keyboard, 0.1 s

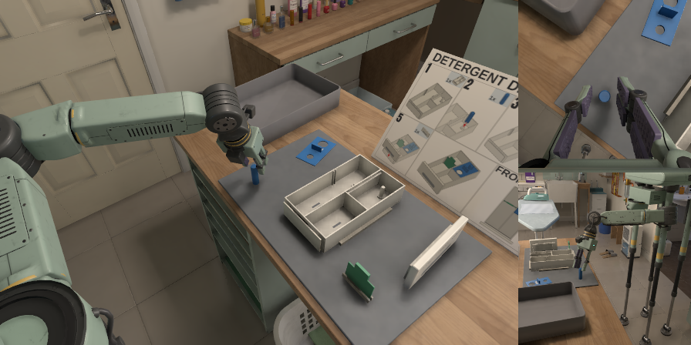R -61 547 595, 14 91 39, 94 0 -34, 36. Camera 1429, -6 70 71, 100 8 0

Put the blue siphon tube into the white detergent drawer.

> d1 f4 w1
